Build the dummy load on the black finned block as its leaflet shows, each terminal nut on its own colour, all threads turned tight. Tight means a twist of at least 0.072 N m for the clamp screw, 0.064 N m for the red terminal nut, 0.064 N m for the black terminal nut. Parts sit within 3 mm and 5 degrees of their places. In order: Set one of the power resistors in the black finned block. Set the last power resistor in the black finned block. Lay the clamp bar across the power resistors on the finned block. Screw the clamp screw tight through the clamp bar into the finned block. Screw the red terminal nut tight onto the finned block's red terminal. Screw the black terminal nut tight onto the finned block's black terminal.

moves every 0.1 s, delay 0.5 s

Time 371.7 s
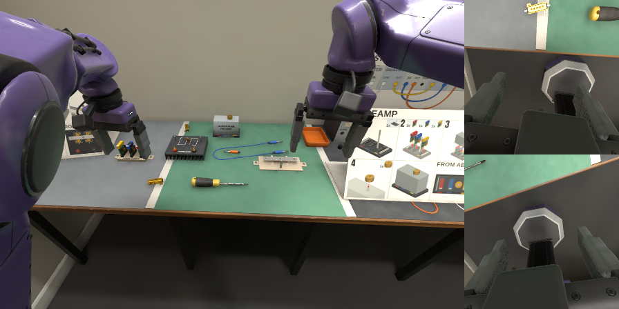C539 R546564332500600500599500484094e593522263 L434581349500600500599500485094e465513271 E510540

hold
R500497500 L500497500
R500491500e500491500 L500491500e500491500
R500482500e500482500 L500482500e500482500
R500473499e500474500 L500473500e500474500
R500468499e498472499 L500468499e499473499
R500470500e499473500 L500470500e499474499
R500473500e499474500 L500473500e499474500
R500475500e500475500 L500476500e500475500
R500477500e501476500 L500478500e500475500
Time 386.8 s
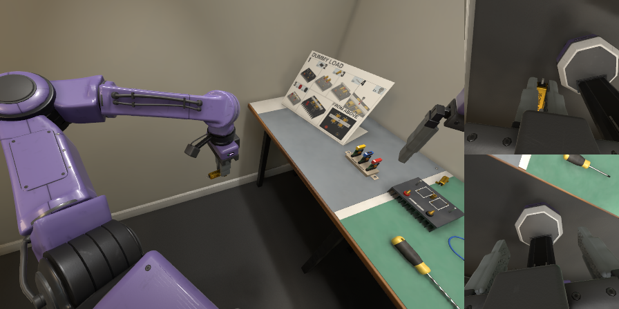C545 R586562304500600500582500442094e598520224 L495617347500600500550500413014e413547322 E536546

R502500498 L502500499 B507500502
B519500500
B533500500
B545500500
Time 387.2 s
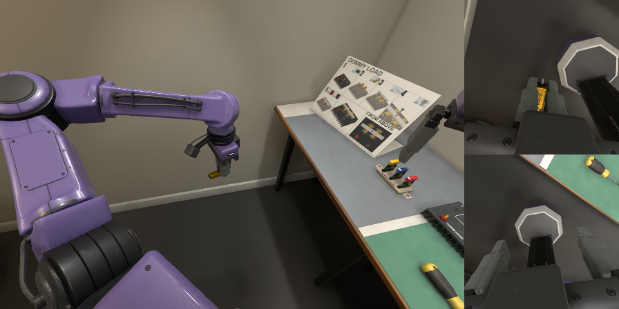C545 R586562304500600500582500442094e598520222 L495617347500600500549500413014e415546324 E536546

B555500501
B562500502
B567500502
B569500502
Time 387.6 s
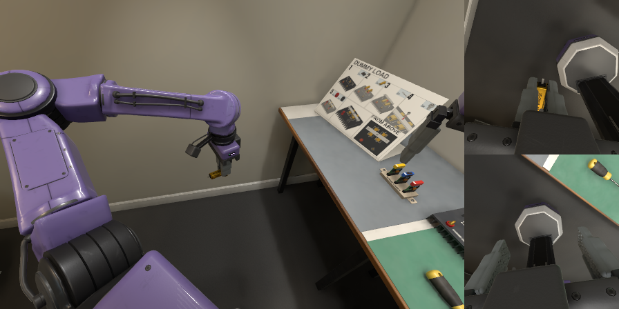C545 R586562304500600501582500442094e599520223 L495616348500600501549501413014e417546326 E536546

B568500501
L500500501 B565500501
B559500501
B550500502
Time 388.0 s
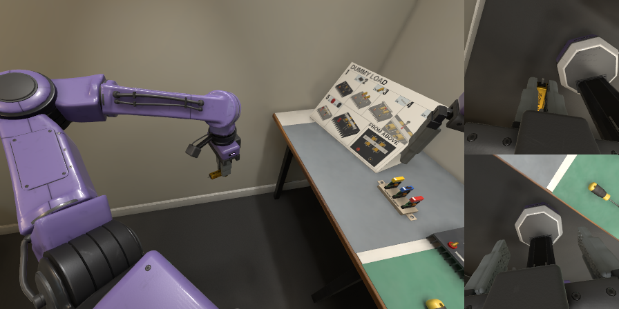C545 R586562303500600500582500442094e600520224 L495617347500600500549500413014e418546327 E536546

B539500501
B527500501
B514500500
B504500498
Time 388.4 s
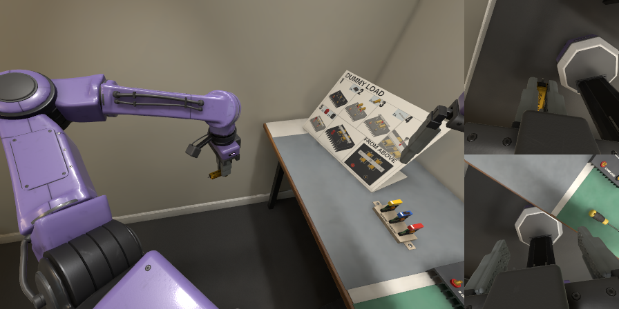C545 R586563303500600500582500442094e600520223 L495617347500600500549500413014e417546326 E536546

B500500492
B499500485
B500500477
B500500470
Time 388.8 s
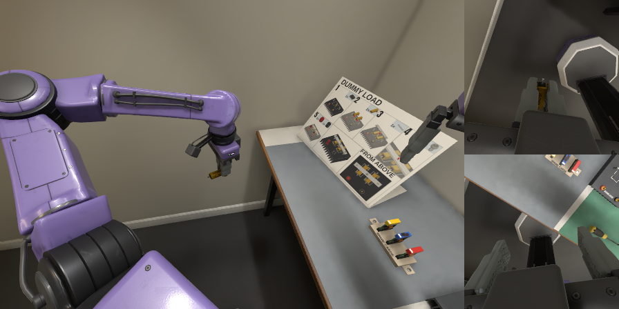C545 R586563303500600500582500442094e598520221 L495617347500600500550500413014e415546324 E536546

L502500500 B500500462
R501500499 B500500456
B500500450
B500500444
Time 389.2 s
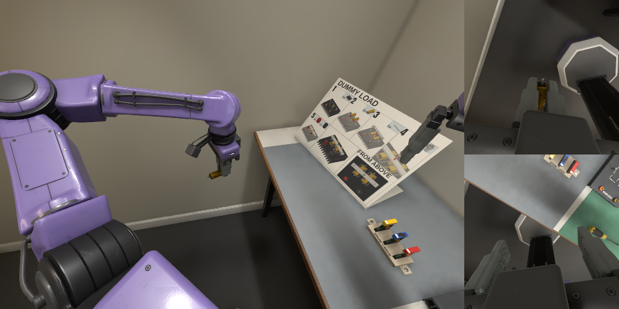C545 R586562303500600500582500442094e599520221 L495616347500600501549500413014e417546325 E536546

L501500500 B500500438
R501500500 B500500433
R501500499 L501500500 B500500428
B500500424
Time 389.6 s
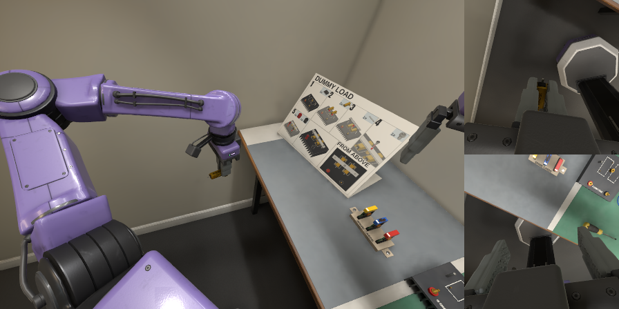C545 R586562303500600500582500442094e599520219 L495617347500600500549500413014e418546326 E536546

B500500420
B500500417
B500500414
B500500412
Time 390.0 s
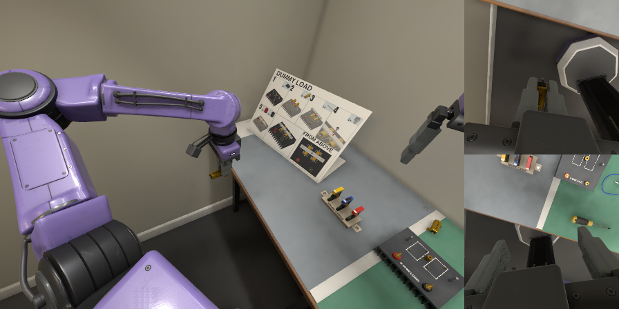C545 R586562303500600500582500442094e598520221 L495617347500600500549500413014e416546324 E536546

L501499499500501500500 B500500410
B500500409
B500500409
L500500500 B500500409
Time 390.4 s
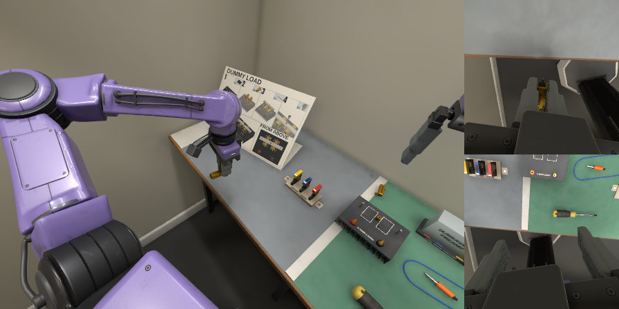C545 R586562303500600500582500442094e599520221 L495617347500600500549500413014e416546324 E536546

B500500410
B500500411
B500500414
B500500416
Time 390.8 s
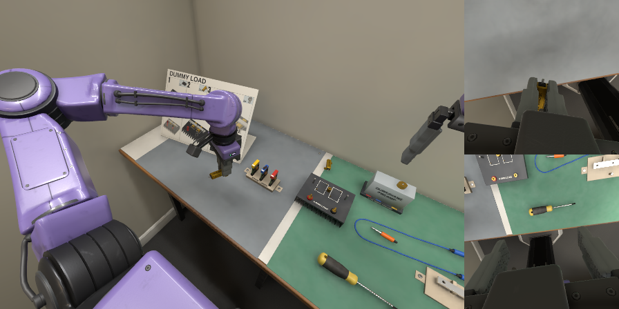C545 R586562303500600500582500442094e598520218 L496617347500600500549500413014e420546327 E536546

B500500420
B500500423
B500500428
B500500433
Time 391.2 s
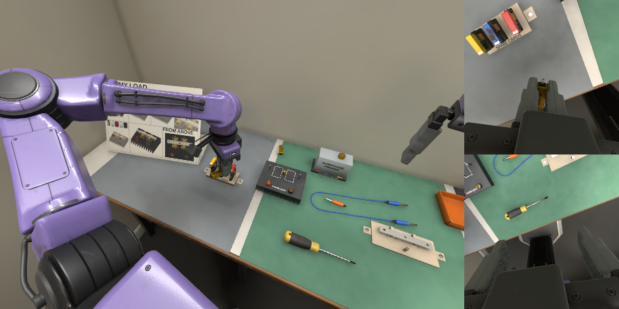C545 R586562303500600500582500442094e598520218 L496617347500600500549500413014e420546327 E536546

B500500438
L499500500 B500500444
B500500450
B500500457
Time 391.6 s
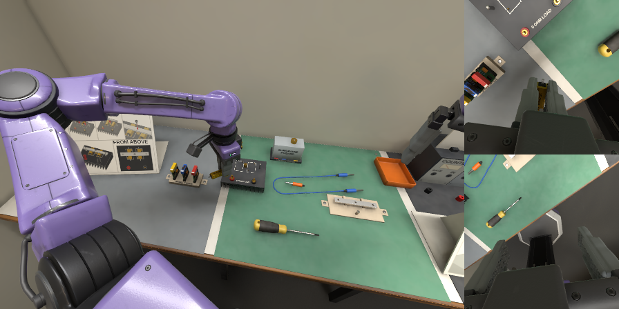C545 R586562303500600500582500442094e598520218 L496617347500600500549500413014e419546327 E536546

L499499500 B500500463
B500500470
R499500501 B500500477
L499500500500499500500 B500500484
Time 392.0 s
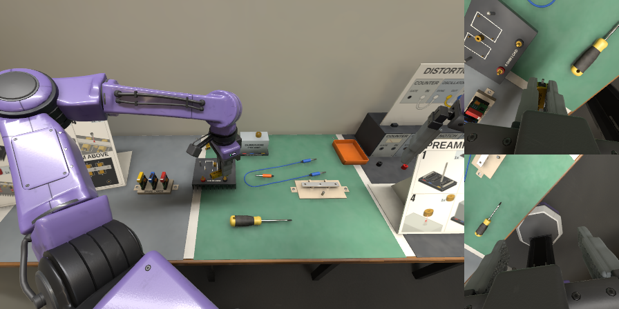C545 R586562303500600500582500442094e598520219 L495617347500600500549500413014e418546326 E536546

R498500501 L498500500 B500500492
hold
hold
hold
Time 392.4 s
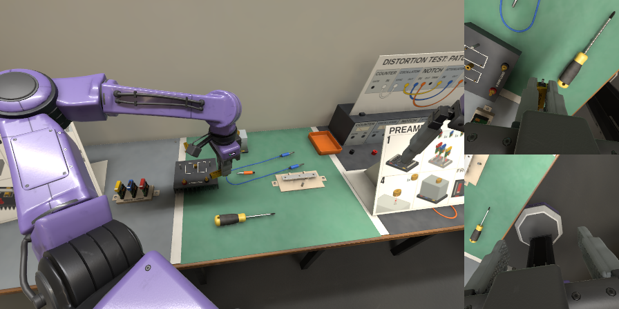C545 R586562303500600500582500442094e598520220 L495616347500600500549500413014e417546325 E536546

hold
hold
L490503507500492500500
L479507516500483500500e483520497
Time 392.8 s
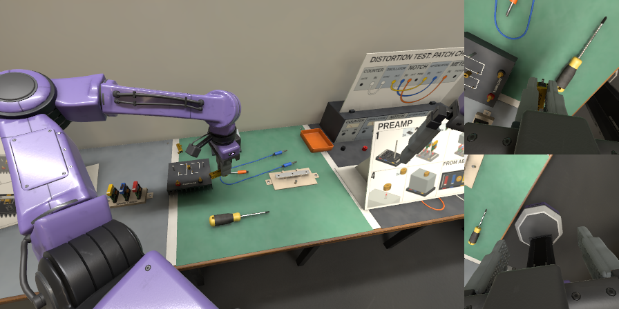C545 R586563303500600500582500442094e598520221 L495616347500600500549500413014e416546324 E536546

L465512527500473500500e472541496
L457516533500466500500e468557494
L451518537500462500500e469563490
L449518539500459501500e474557487
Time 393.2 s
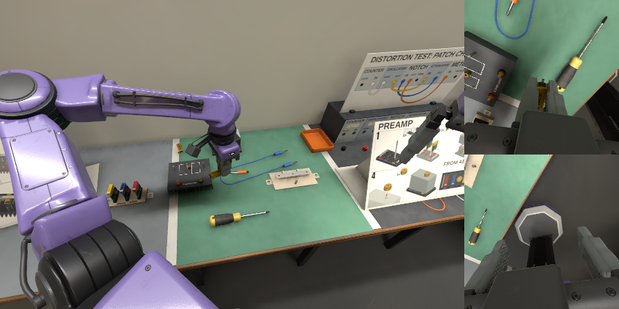C545 R586563303500600500582500442094e598520221 L493617348500600500554500416014e415546324 E536546

L449518539500458501500e481547486
L449520539500458501500e487537488
L453522536500459501500e490525489
L458524532501462501500
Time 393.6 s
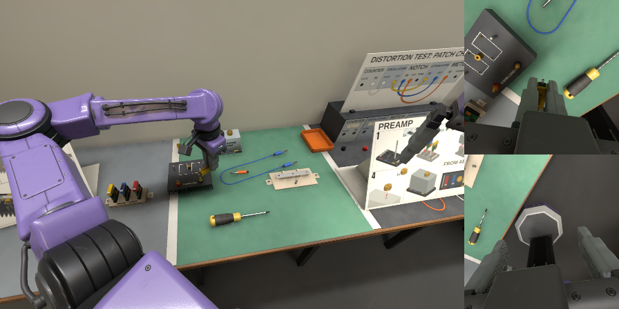C545 R586562303500600500582500442094e599520221 L481622358501600500579499439014e405564322 E536546

L469524523501470501500
L481521515501479501500
L492514507
L497506502500495500500
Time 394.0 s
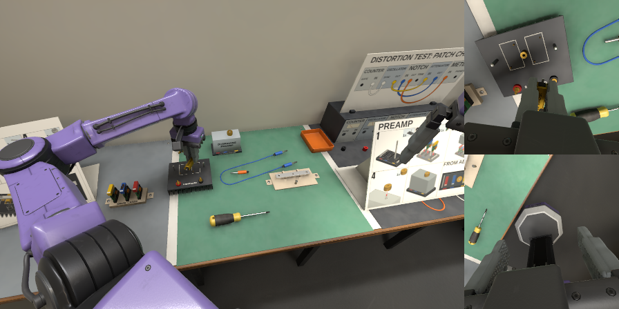C545 R586563303500600500582500442094e598520221 L462629372501600499599499486014e399579317 E536546

L500501500500499500500
hold
hold
hold
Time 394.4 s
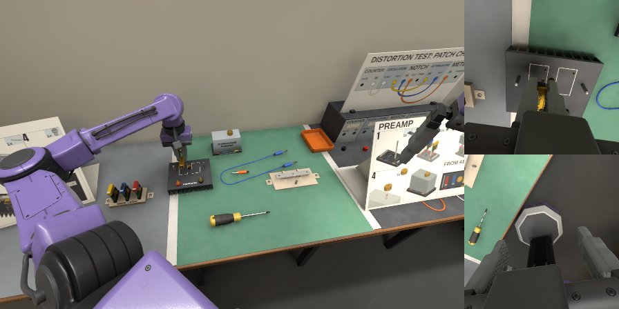C545 R586562303500600500582500442094e599520221 L454637378500600500599500516014e398581315 E536546

hold
hold
L501499500
hold
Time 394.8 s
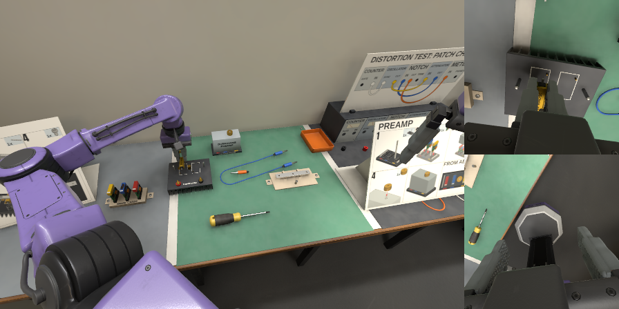C545 R586562303500600500582500442094e598520221 L454637378500600500599500517014e398581315 E536546

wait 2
L498507501501499500500
L496514502502498500500
L496518501
L498516501
L500513500
L500510500
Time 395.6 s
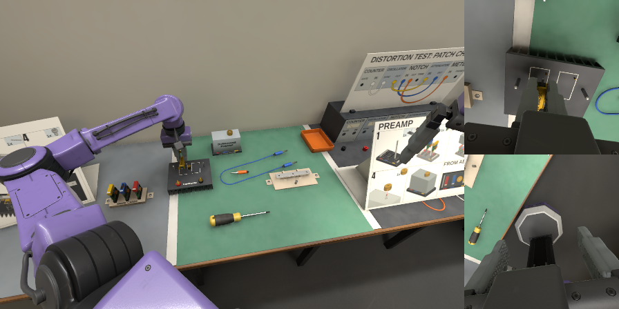C545 R586562303500600500582500442094e598520221 L454637378500600500599500517014e398581316 E536546

L500507500
L500504499
hold
hold
